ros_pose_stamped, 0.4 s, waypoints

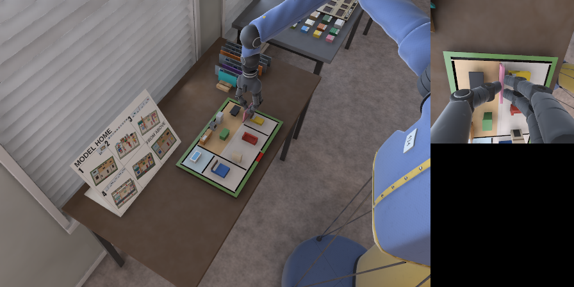R 640 -443 86, -7 11 -99, -96 28 10, 0, tips 0 -12 176, 15 10 177, -15 10 178. Base. Camera 526 591 1285, 14 -55 -82, -97 -26 1
pose: {position: {x: 0.6403, y: -0.4434, z: 0.0857}, orientation: {x: -0.598, y: 0.799, z: 0.067, w: 0.004}}
gripper: {position: 0.0000}
thumb: {thumb_x: 0.0000, thumb_y: -0.0118, thumb_z: 0.1757}
index: {index_x: 0.0152, index_y: 0.0101, index_z: 0.1773}
middle: {middle_x: -0.0152, middle_y: 0.0104, middle_z: 0.1776}
base: {forward: 0.0000, left: 0.0000, turn_left: 0.000}

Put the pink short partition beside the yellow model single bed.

pose: {position: {x: 0.6395, y: -0.4461, z: 0.0828}, orientation: {x: -0.598, y: 0.799, z: 0.066, w: 0.002}}
gripper: {position: 0.0005}
thumb: {thumb_x: 0.0000, thumb_y: 0.0137, thumb_z: 0.1618}
index: {index_x: 0.0152, index_y: -0.0083, index_z: 0.1683}
middle: {middle_x: -0.0152, middle_y: -0.0095, middle_z: 0.1683}
